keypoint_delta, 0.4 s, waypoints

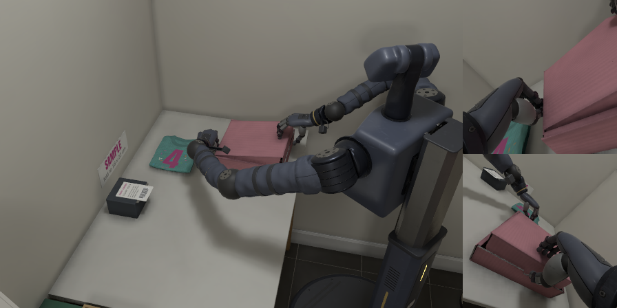R 221 1153 1504, -30 95 9, -91 -31 27, 46, tips 15 17 124, 21 77 125, 4 78 125, -12 78 122, -27 80 109. L -63 1211 1526, 16 89 43, -13 45 -88, 0, tips 13 -40 123, 22 -48 125, 4 -50 125, -13 -51 122, -27 -53 109. Base. Camera 1264, 0 63 77, 100 0 0

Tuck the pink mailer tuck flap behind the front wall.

R488496504527499491531518491t500500500i500500500m500500500r500500500l500500500 L500500500t500497499i500498500m500501500r500500500l500500500 B500500500
